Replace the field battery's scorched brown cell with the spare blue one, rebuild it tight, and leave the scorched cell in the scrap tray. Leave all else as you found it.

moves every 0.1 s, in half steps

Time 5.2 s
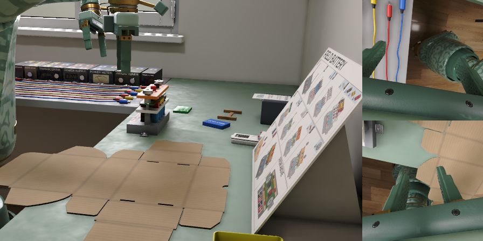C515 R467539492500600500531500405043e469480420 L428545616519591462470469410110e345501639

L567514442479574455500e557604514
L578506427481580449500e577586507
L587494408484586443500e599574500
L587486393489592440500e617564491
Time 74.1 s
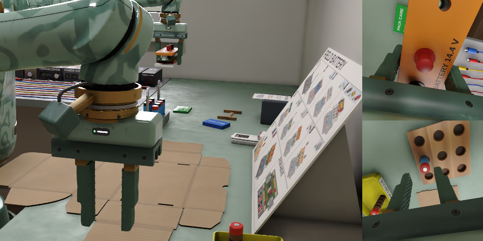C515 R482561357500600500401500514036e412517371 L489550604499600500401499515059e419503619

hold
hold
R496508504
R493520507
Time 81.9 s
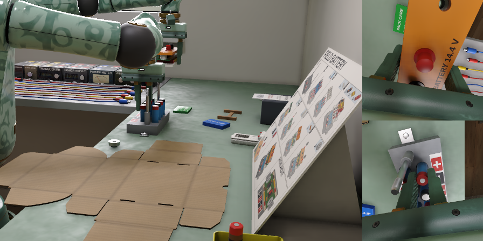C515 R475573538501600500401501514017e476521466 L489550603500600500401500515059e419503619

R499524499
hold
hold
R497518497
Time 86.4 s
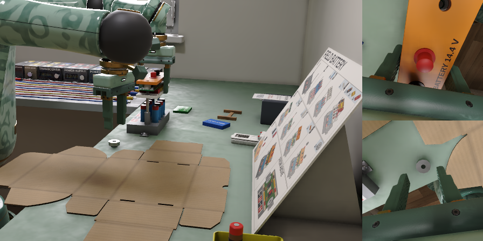C515 R461574500500600500458500409044e477514430 L481564549500600500401500515059e432506603

L499516501
L499518499
L499518499
L499518499
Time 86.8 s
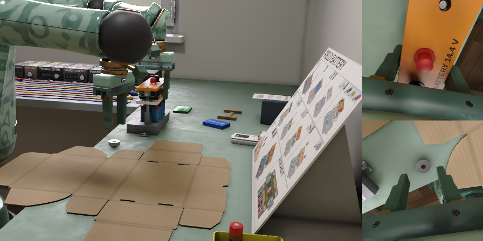C515 R461574500500600500458500409044e477514430 L481568549500600500401500515059e432509603

L499518501
L500518500
L500516500
L499514499
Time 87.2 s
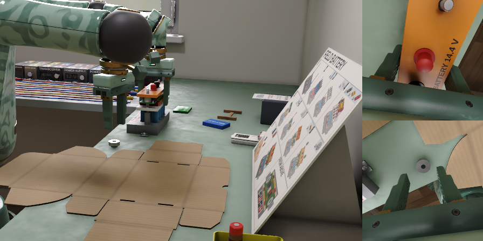C515 R461574500500600500458500409044e477514430 L481572549500600500401500515059e432512602

L499510499
hold
L499500501
L499500501
hold
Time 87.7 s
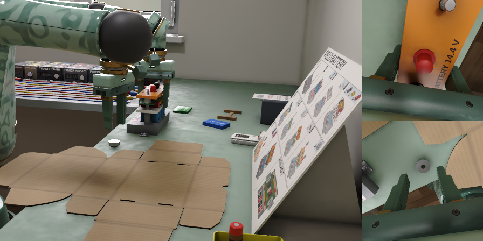C515 R461574500500600500458500409044e477514430 L481573549500600500401500515059e432513602

L499500499500500500517
hold
hold
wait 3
L500496500
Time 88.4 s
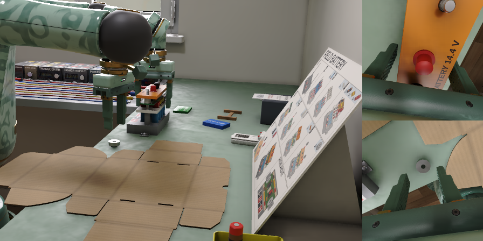C515 R461574500500600500458500409044e477514430 L481574549500600500401500515076e432513602

L500484500
L499466499
L497444500
L497428500
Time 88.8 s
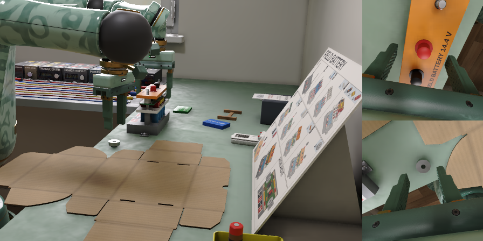C515 R461574500500600500458500409044e477514430 L481567549500600500401500515076e432508603

L497422503
L499424507499496501468
L500448524499488501500
L498474541500482500500
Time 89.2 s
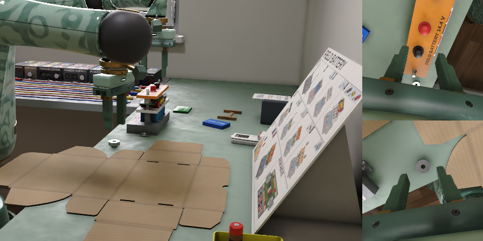C515 R461574500500600500458500409044e477514430 L481551553500600499400500509044e430499604

L497490561500474500500
L497496575500468500500
L498500581501464501500
L498500584501462501500
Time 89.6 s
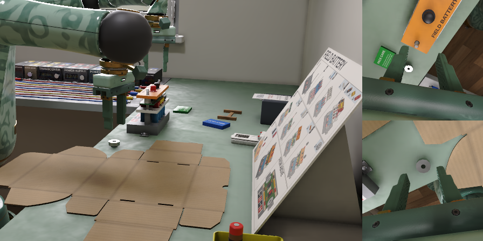C515 R461574500500600500458500409044e477514429 L481551569500600500401500484044e424497613

L498500584500462500500
L498500584500464500500
L498504584500464500500
L499514582500464500500
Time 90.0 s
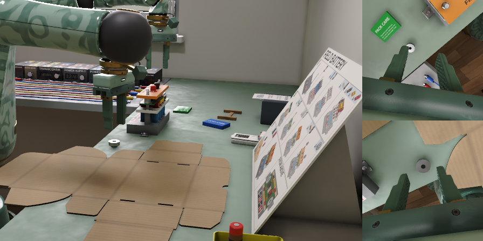C515 R461574500500600500458500409044e477514429 L481552588500600499410500457044e416497620

L499538574501466501500
L500562564501472501500
R499500499 L500580543500482500500
L499584523500490500500
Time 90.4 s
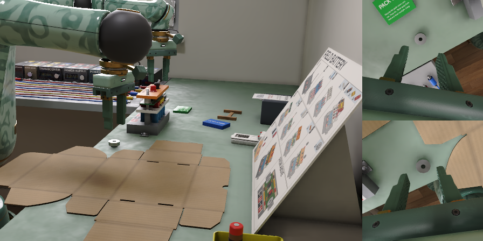C515 R461574500500600500458500409044e477514429 L481566599499600499419499442044e413504624

L498568509501494499500
L500544503501494499500
L500520500500476500500
L499506499500452500500e500488500
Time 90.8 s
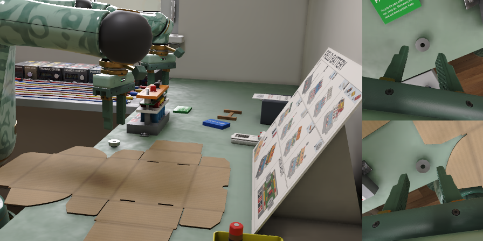C515 R461574500500600500458500409044e477514429 L481575600500600500428499430044e413510624

L499498499500430500500
L499496499500414500500
L499498499499406501500
L499498499499404501500
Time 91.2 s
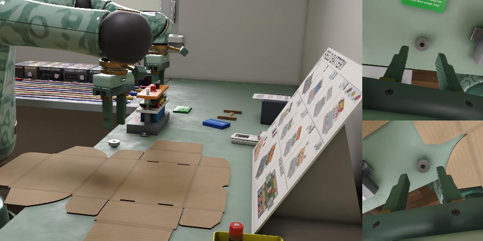C515 R461574500500600500458500409044e477515429 L480575600500600500476500403044e413506624

L500498500499404501500
L500498500499404501500
L499500499499406501500e505476494
L499498499499408501500
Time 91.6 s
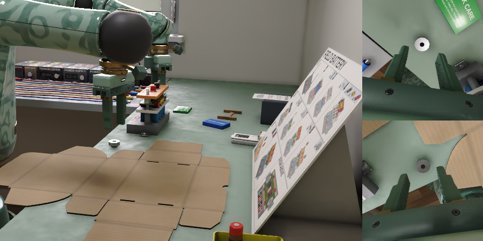C515 R461574500500600500458500409044e477515429 L480575600500600499554500416044e414502623

L500498500500420500500
L500498500500440500500
L499498499500466500500
hold
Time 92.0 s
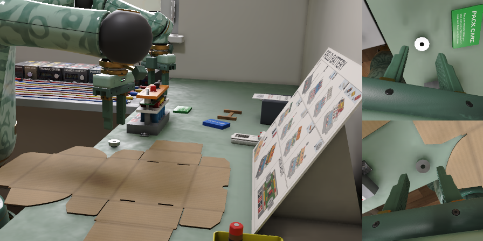C515 R461574500500600500458500409044e477515429 L481575600500600500581500441044e414499623

hold
hold
L499510501
L497522500
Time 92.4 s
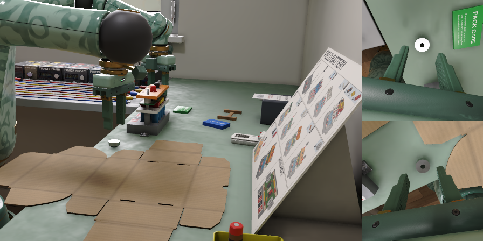C515 R461574500500600500458500409044e477515429 L480576600500600500581500441044e414499623

L499532499
L499536499501500501500
L500534500
L499530499
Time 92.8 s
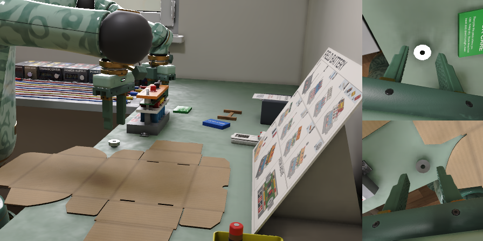C515 R461574500500600500458500409044e477515429 L480584600499600500581501441044e416503622

L499520501
L499512501
hold
hold
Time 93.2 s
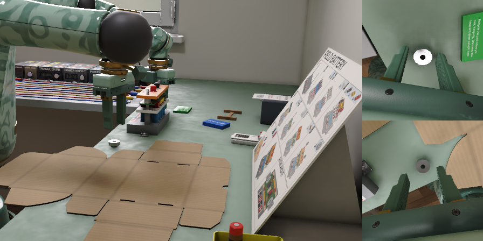C515 R461574500500600500458500409044e477515429 L480586600499600500581501441044e416505622

L499498499500500500460
L499498499500500500460
L500498500500502500475
hold
